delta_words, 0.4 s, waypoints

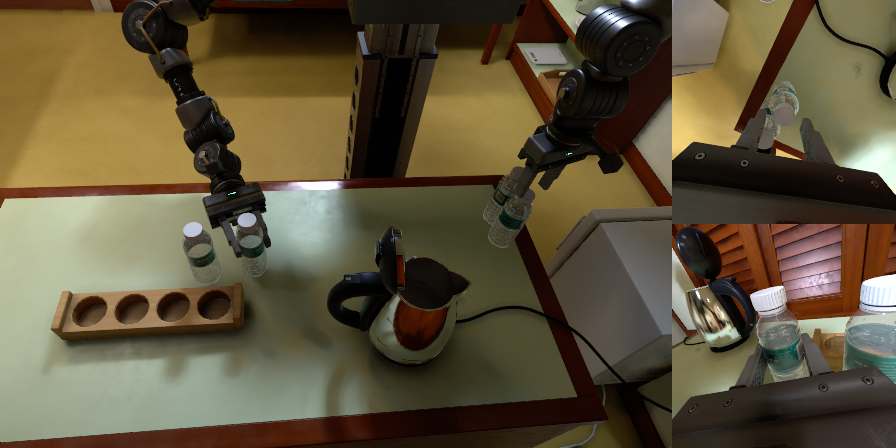R -119 676 454, 43 9 -90, -90 0 -43, 45. L 403 592 550, 0 100 0, -93 0 -37, 48. Camera 1568, 4 80 60, 100 -5 0

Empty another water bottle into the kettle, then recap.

R down 8 close 4 L left 1 down 22 away 1 tipaway 0
